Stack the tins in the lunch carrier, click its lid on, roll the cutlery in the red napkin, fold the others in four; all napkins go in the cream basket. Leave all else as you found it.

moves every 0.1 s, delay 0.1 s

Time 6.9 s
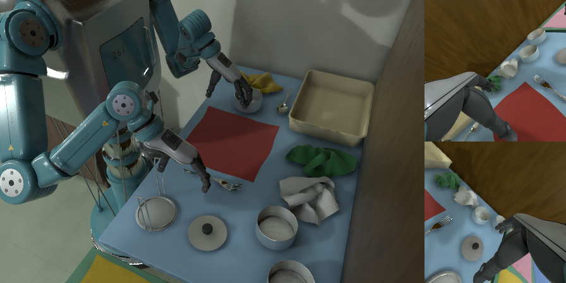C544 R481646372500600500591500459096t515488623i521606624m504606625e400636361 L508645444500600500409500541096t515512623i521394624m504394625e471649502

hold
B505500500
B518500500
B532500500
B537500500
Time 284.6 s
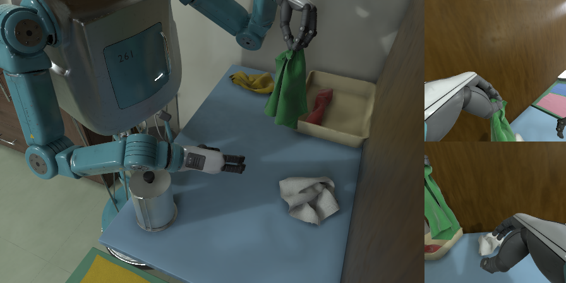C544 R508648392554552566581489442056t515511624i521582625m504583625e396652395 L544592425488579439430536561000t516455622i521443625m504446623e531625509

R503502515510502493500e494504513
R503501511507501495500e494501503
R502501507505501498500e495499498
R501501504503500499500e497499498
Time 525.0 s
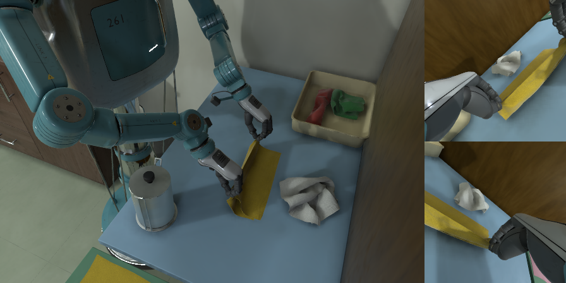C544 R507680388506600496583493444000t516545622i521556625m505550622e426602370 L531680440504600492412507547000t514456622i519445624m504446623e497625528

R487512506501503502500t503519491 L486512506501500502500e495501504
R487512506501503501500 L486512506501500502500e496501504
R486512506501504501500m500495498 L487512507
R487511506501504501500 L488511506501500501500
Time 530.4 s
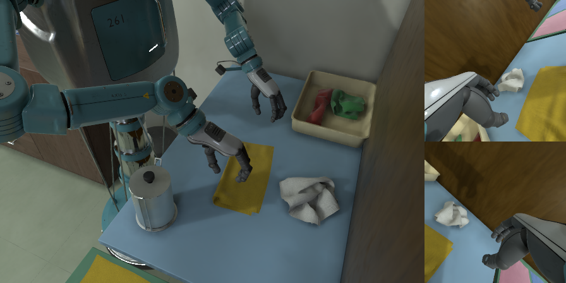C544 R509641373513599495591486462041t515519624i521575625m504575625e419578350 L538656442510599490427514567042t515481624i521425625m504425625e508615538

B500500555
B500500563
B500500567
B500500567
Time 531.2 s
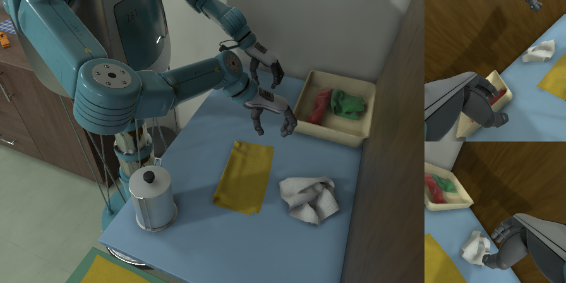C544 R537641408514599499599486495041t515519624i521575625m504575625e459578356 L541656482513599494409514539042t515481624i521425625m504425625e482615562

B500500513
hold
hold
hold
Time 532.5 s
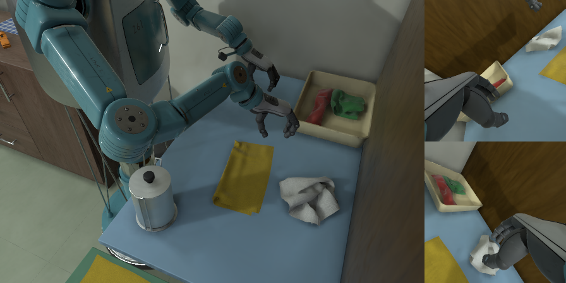C544 R540651414514599500599486500041t515519624i521575625m504575625e459602360 L540667489513599495407514534042t515481624i521425625m504425625e471630561

R500520500e493541508 L500519500e492527493
R500517500e493541509 L500517500e492528492
R500510500e495537509 L501510500e493525491
Re495523508 Le495514493
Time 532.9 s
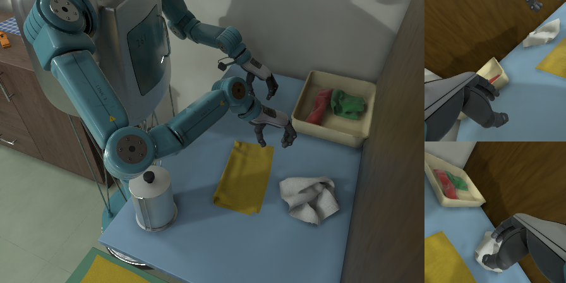C544 R540660414513599500599487500041t515519624i521575625m504575625e455624364 L540676489513599495407514534042t515481624i521425625m504425625e467644557

L500500500
hold
R500501500
L500501500
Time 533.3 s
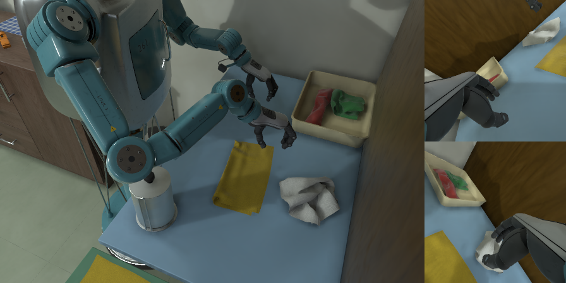C544 R540660414514599500599486500041t515519624i521575625m504575625e455626365 L540676489513599495407514534042t515481624i521425625m504425625e467645556

L501500500
L504499501
L510497501500501500500t500499500i500501500m500501500
L518495501500502500500
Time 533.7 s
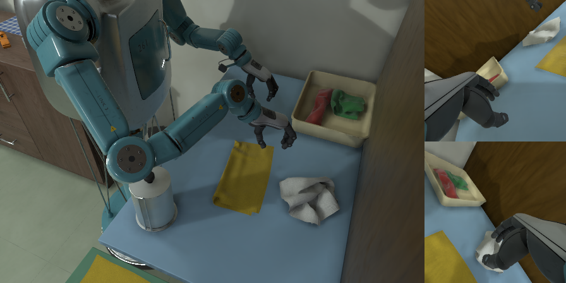C544 R540661414514599500599486500041t515519624i521575625m504575625e455626365 L542675489513599495407514534042t515481624i521425625m504425625e468645556

L524493502500503500500i500502500
L528491503500503500500i500501500m500501500
L530491502500503500500t500498500i500501500
L531492502t500499500m500501500
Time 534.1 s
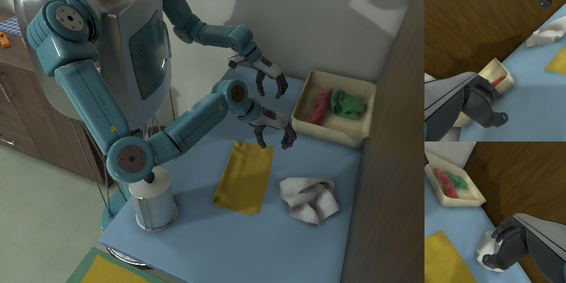C544 R540661414514599500599486500041t515519624i521575625m504575625e455626365 L552672490513599495409514538039t515480624i521426625m504426625e477642555

L530495502500502500500t500498500i500502500
L528498501t500499500i500501500m500501500
L527501501t500498500i500501500
L526504500t500499500m500501500
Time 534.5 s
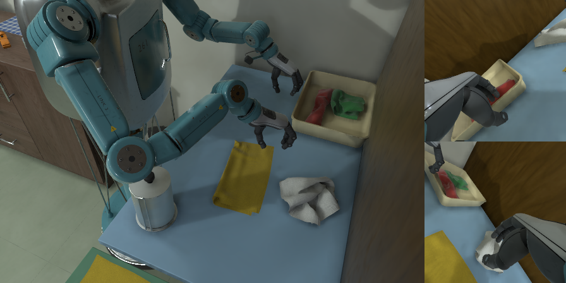C544 R540661414514599500599486500041t515519624i521575625m504575625e455626365 L563670490512599494409513540037t515479624i521428625m504427625e484639553

L524506500
L519508500
L513511500
L507514499
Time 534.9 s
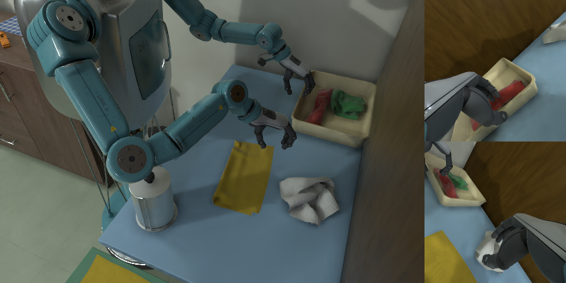C544 R540661414514599500599486500041t515519624i521575625m504575625e455626365 L574673490512599494409513540036t515478624i521428625m504428625e490637548

L504515499
L502516499
L501516499
L501514500
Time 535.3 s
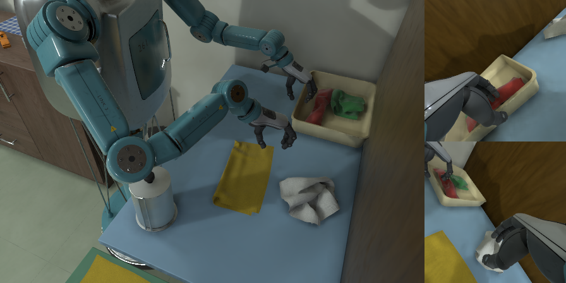C544 R540661414514599500599486500041t515519624i521575625m504575625e455626365 L576679490512599494409514540036t515478624i521428625m504428625e490638547

L501511500
L501507500
L500504500
hold
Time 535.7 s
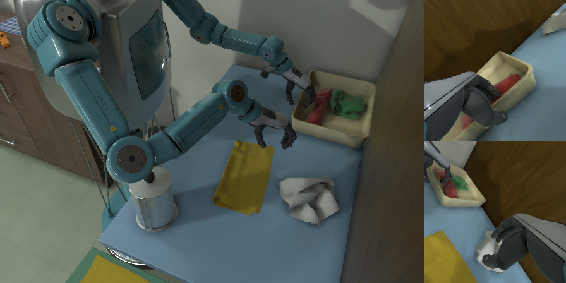C544 R540661414514599500599486500041t515519624i521575625m504575625e455626365 L576684490512599494409514540036t515478624i521428625m504428625e490639545

hold
hold
Lt500495500i500505500m500505500
hold
Lt500495500i500505500m500505500
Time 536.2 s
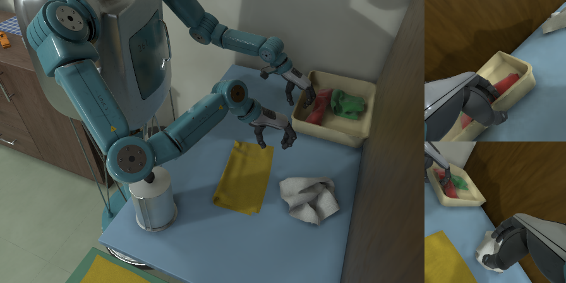C544 R540661414514599500599486500041t515519624i521575625m504575625e455626365 L576684490512599494409514540029t515475624i521431625m504431625e490639545

Lt500496500i500505500m500505500
Lt500496500i500505500m500505500
Lt500496500i500505500m500505500
Lt500496500i500505500m500505500
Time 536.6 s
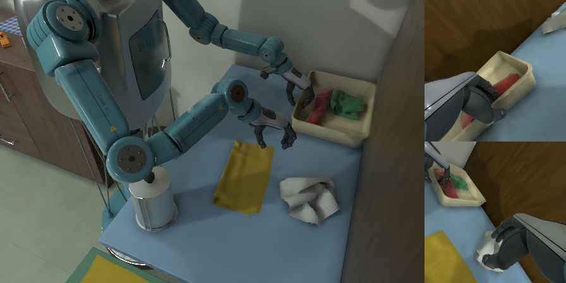C544 R540661414514599500599486500041t515519624i521575625m504575625e455626365 L576684490512599494409514540020t516471625i521436625m504436625e490639545

Lt500496500i500505500m500505500
Lt499495500i500506500m500505500
Lt499495500i500506500m500505500
Lt500495500i500506500m500505500
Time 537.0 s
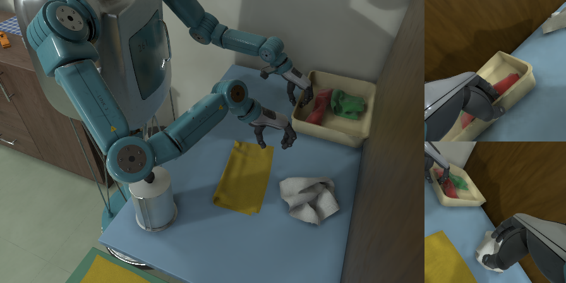C544 R540661414514599500599486500041t515519624i521575625m504575625e455626365 L576684490512599494409514540009t515466625i521442626m504442625e490639545

Lt500495500i500506500m500505500
Lt500495500i500502500m500505500
Lt500495500m500502500
L500501500t501494498i499506498m500502499
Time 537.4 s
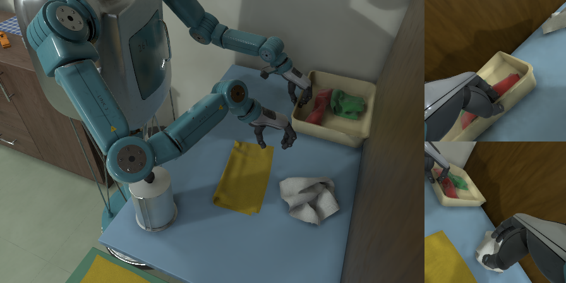C544 R540661414514599500599486500041t515519624i521575625m504575625e455626365 L576684490513599494409514540000t515462625i521446626m504446626e490639545

Lt501488495i499511496m501504497
Lt502482492i499515494m501507496
hold
Lt502482493i498514494
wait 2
L499500500
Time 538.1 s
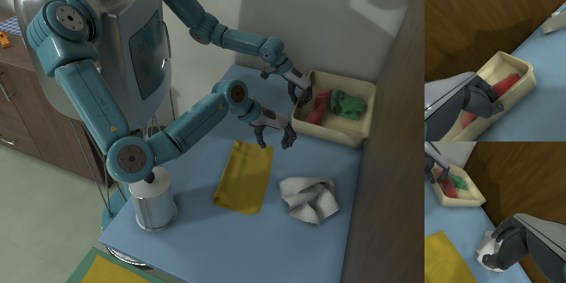C544 R540661414514599500599486500041t515519624i521575625m504575625e455626365 L576684490512599494409514540000t515460624i520448626m505447625e490639545

L497500500
L495500500
L493500500
L490500500
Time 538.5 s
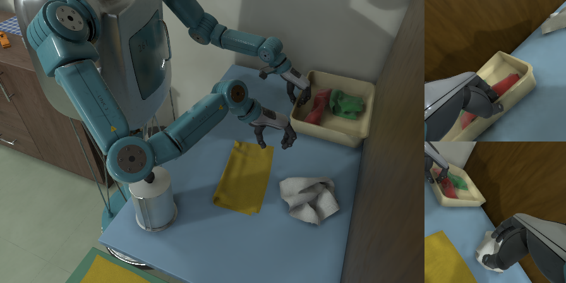C544 R540661414514599500599486500041t515519624i521575625m504575625e455626365 L574684490513599494409514540000t515460624i520448626m505447625e488639546

L487500501
L485500501
L485500500
L485500499
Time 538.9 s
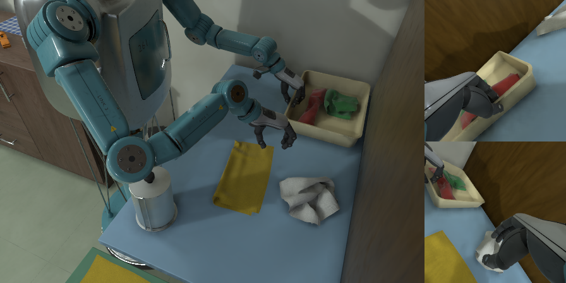C544 R540661414514599500599486500041t515519624i521575625m504575625e455626365 L569684490513599494409514540000t515460624i520448626m505447625e485641548

L484500500
L484500501
L484500500
L484500500
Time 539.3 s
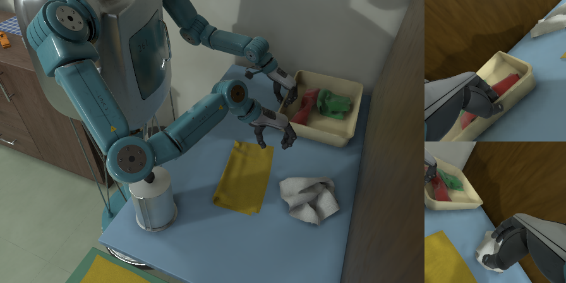C544 R540661414514599500599486500041t515519624i521575625m504575625e455626365 L562684490513599494409514540000t515460624i520448626m505447625e479643551

L484500500500501500500
L485500500
L485500500
L484500500
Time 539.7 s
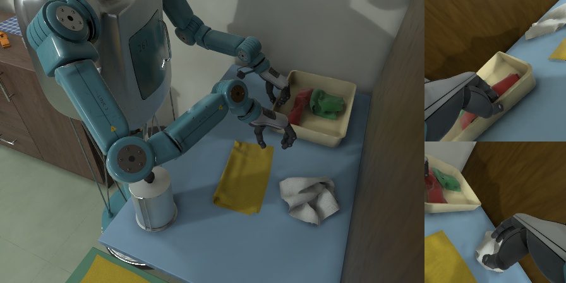C544 R540661414514599500599486500041t515519624i521575625m504575625e455626365 L556684490513599494410514541000t515460624i520448626m505447625e476643553

L484499500
L484499501
L484500501
L485500500
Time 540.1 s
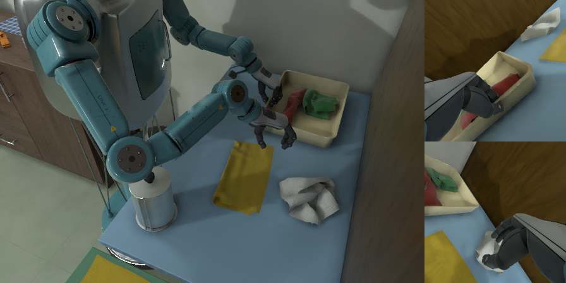C544 R540661414514599500599486500041t515519624i521575625m504575625e455626365 L549684490513599494410514541000t515460624i520448626m505447625e470644555

L484499500
L484499500
L484499500
L484500500
